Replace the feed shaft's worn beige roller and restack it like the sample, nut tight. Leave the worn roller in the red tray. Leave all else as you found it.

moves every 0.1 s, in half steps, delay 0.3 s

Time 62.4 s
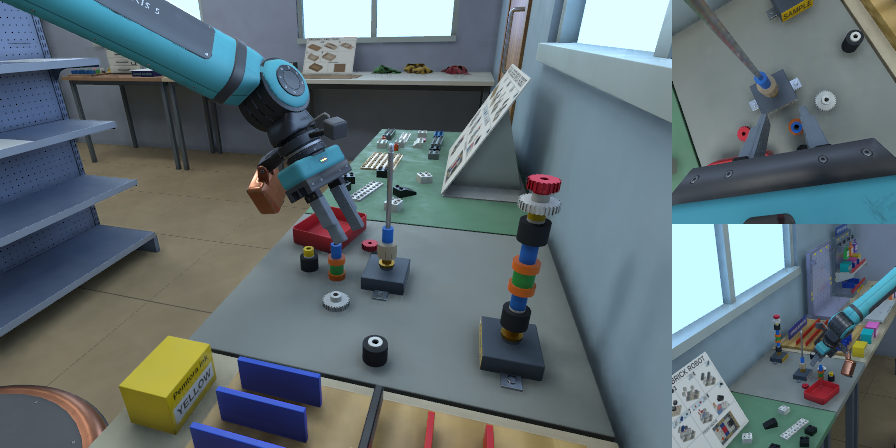C525 R505567385547583471447501415041

R520510484500500500500
hold
hold
hold
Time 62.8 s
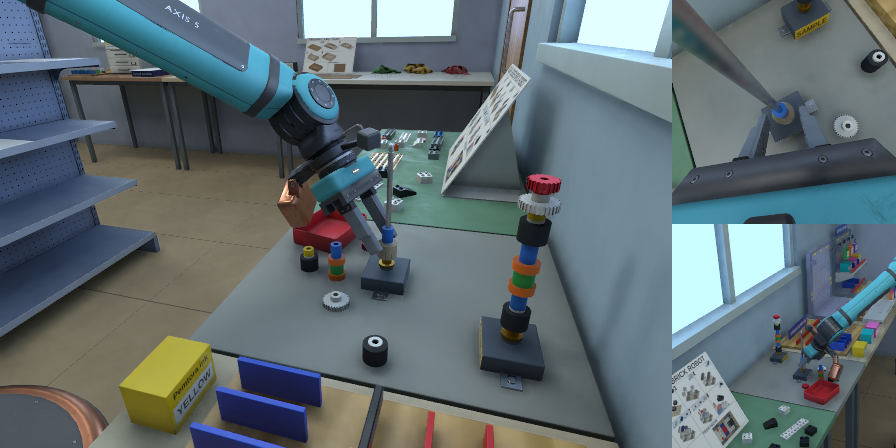C525 R516571381550581469447501415041

R498498499500500500483
hold
hold
R498496499
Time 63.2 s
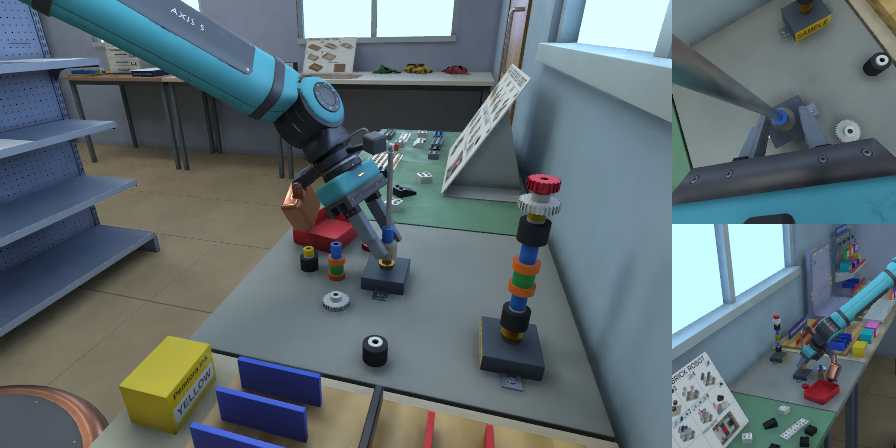C525 R517572381550581469447501415041

R498494499
R498476499501500498496
R498456499
R498428499500500500500
R498408499
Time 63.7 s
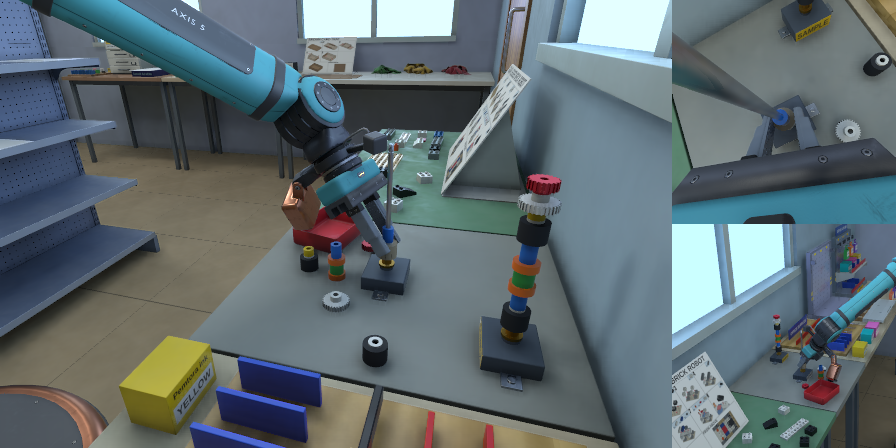C525 R517571381550581469447501415028

R498394499
R496392498
R498390499
R498392499
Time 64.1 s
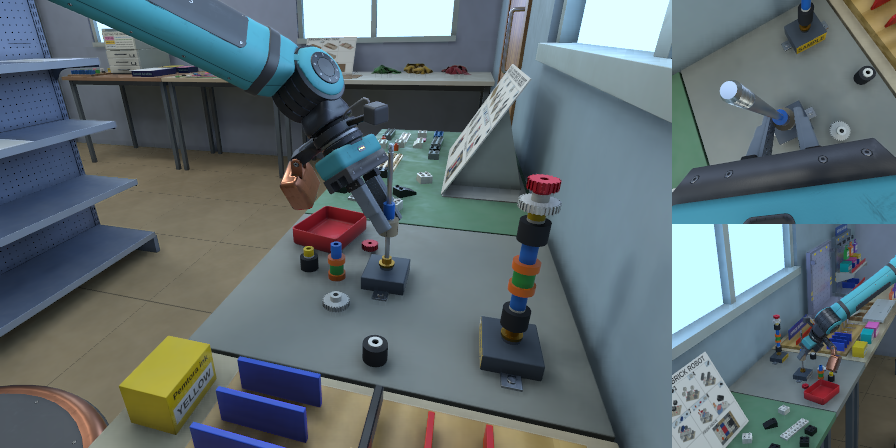C525 R517560381550581470447501415028

R498392499498500499500
R496392498
R496392500
R493398505
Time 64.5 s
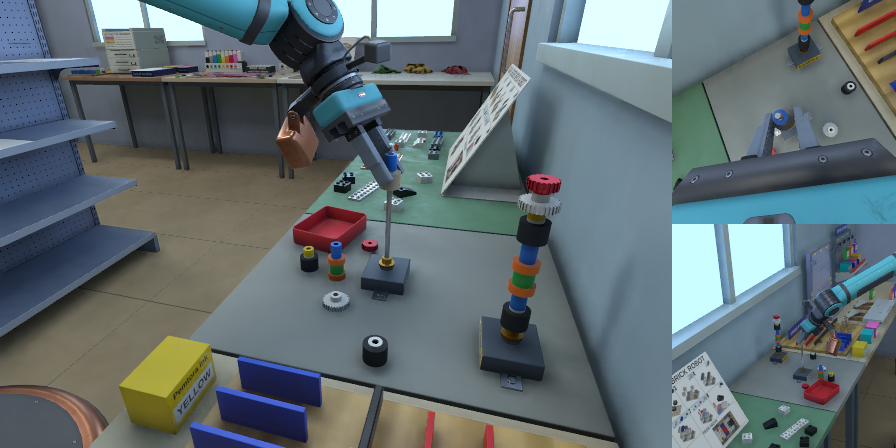C525 R517542381550581470447501415028

R472422526
R452450547
R444478556
R451492548
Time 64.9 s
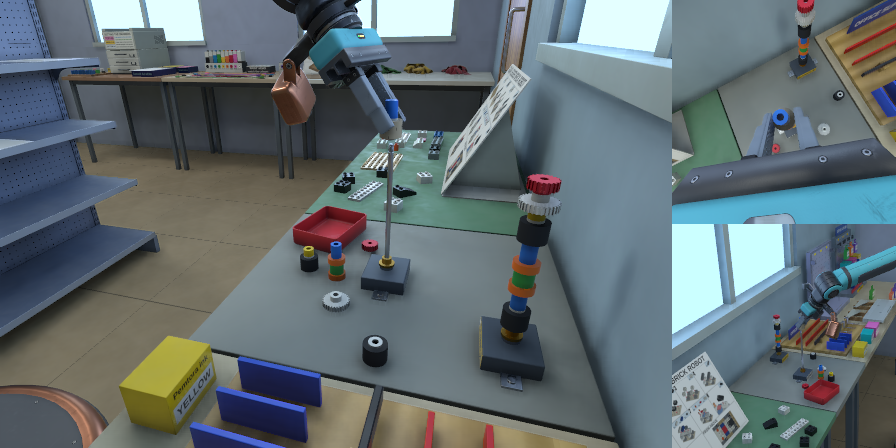C525 R517524381550581469447500415028

R470498529
R483498514
hold
hold
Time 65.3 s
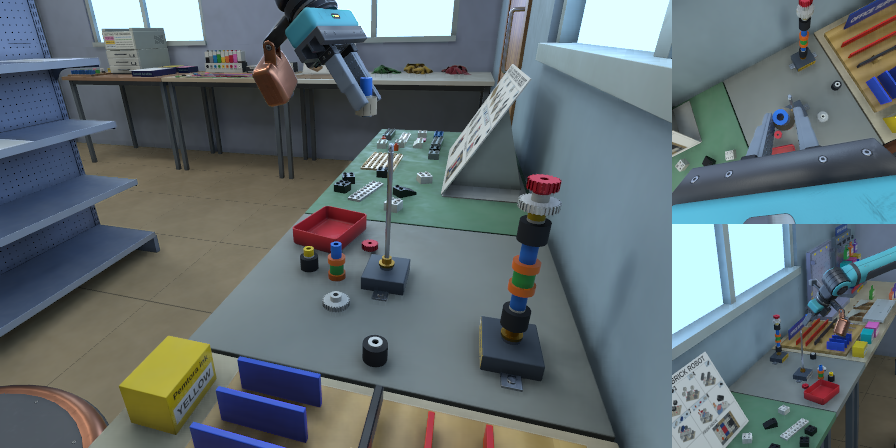C525 R509520390550581469447500415028

hold
R493516508
R489536521
R481568540
R476588553
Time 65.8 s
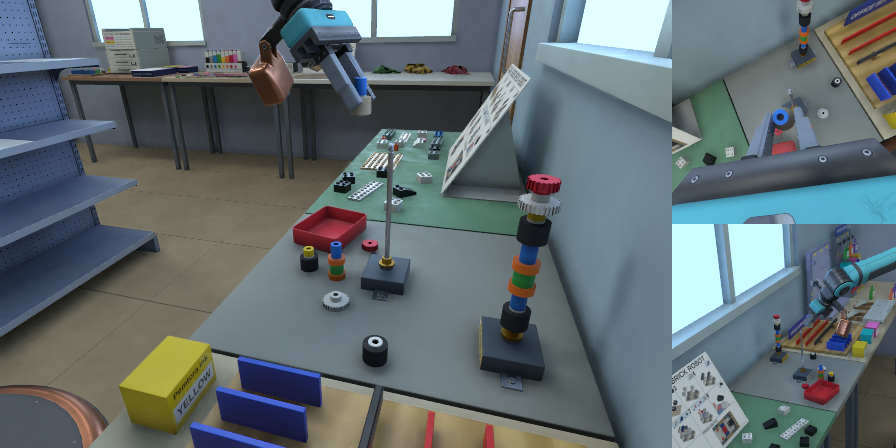C525 R508520391550581469447500415028

R471604562
R470608563
R470610563
R470610563
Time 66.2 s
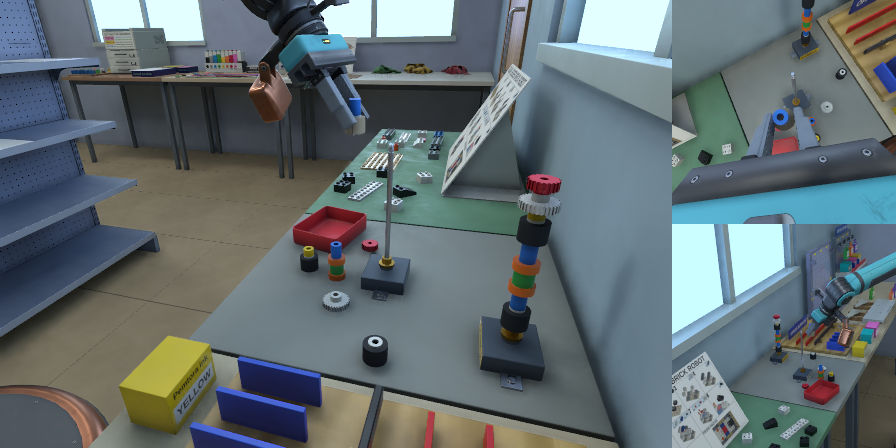C525 R505530397550581469447500415028

R470610563
R470610563
R473608554
R479602543
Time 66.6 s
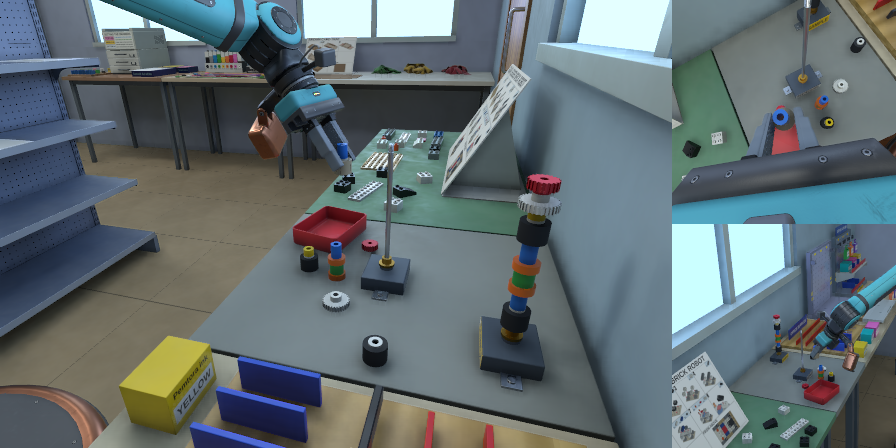C525 R501549407550580468447500415028

R487592525
R492580511
R495558502
R498538499
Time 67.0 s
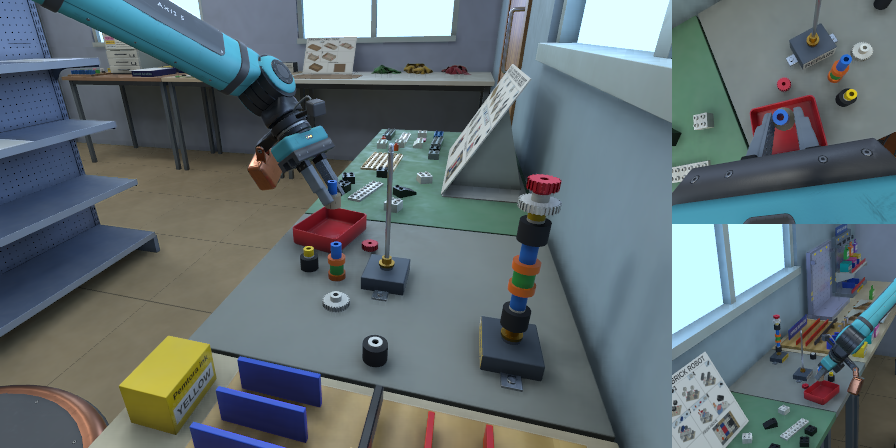C525 R496568417550581468447500415028

R498516499
hold
hold
hold
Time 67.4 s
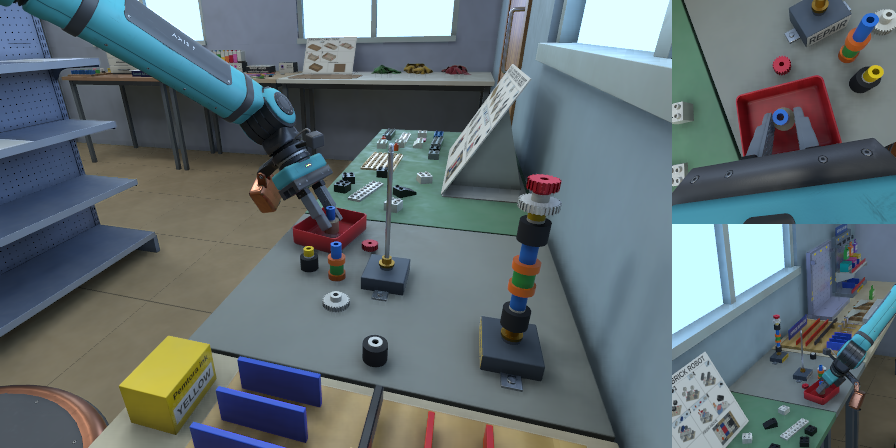C525 R496580419550581469447500415028

R498498499500500500516
hold
hold
hold
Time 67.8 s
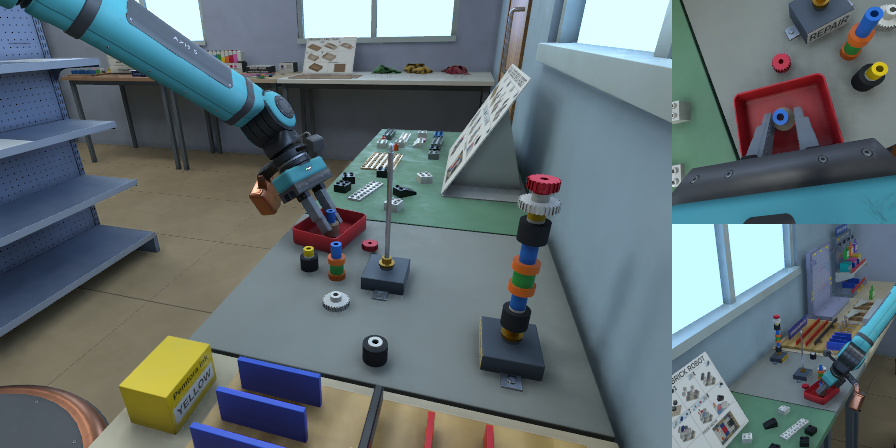C525 R496581419550581469447500415028

R499494497
R498476499
R499452497
R498420495
R500402484
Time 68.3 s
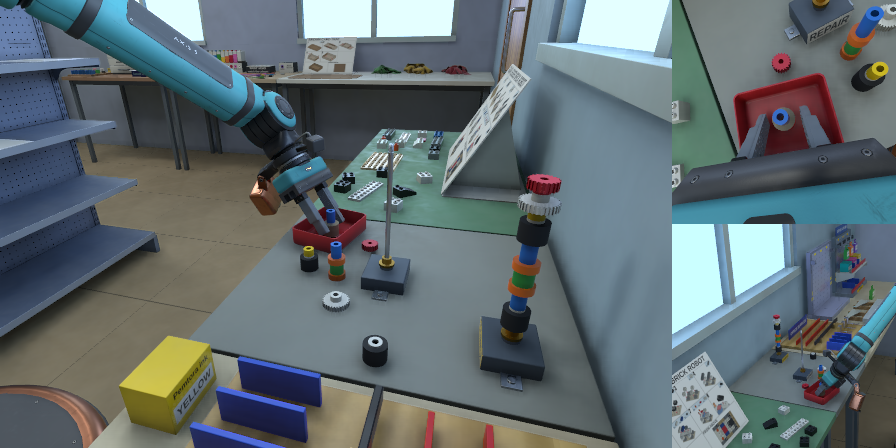C525 R496581419550581469447500415044

R506414455
R512442420
R518478391
R519500376500500500500
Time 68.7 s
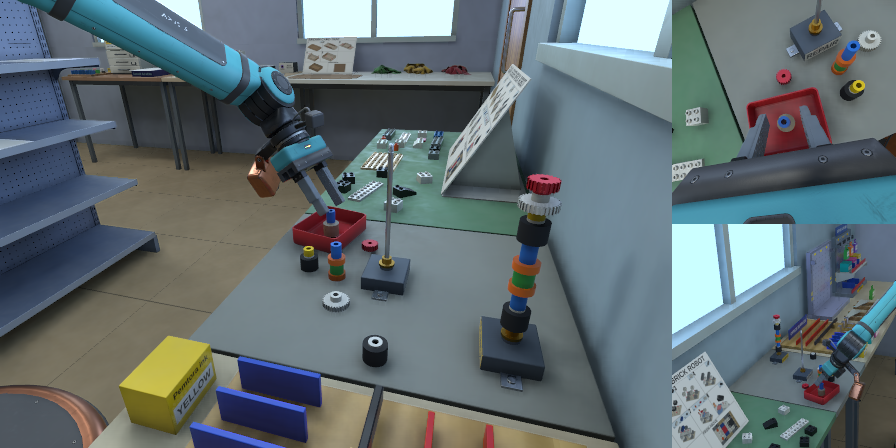C525 R496568418550581469447500415044

R520512374
R519516374501500503500
R519516374
R519516374
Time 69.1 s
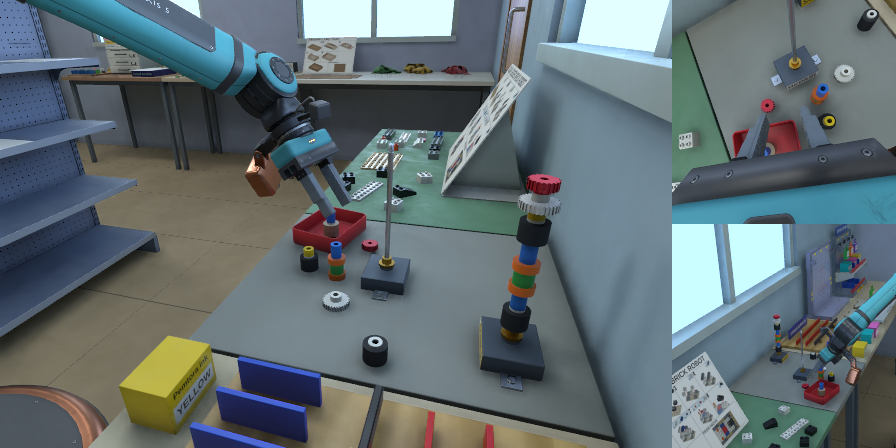C525 R499565400550581469447500415044

R520516372
R521516373
R520516372
R519516374
